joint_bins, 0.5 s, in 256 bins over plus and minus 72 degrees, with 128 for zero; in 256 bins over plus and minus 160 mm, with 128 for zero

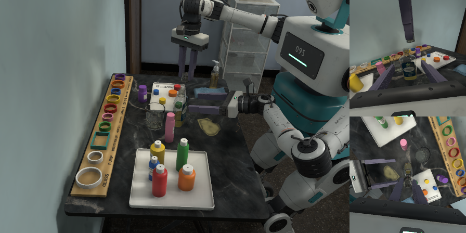R joints 100 34 -81 89 98 -105 -161, 489 -166 211, 0 0 -100, 62 -79 0, 31. L joints 65 23 -101 123 -17 -64 -93, 456 -108 121, 75 -61 -25, -64 -77 -1, 93. Torso joints 268. Base. Camera 848 784 710, -27 -78 -56, -96 28 7

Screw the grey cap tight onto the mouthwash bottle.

128 128 128 128 128 128 128 37 128 121 130 112 129 139 130 185 128 128 128 128
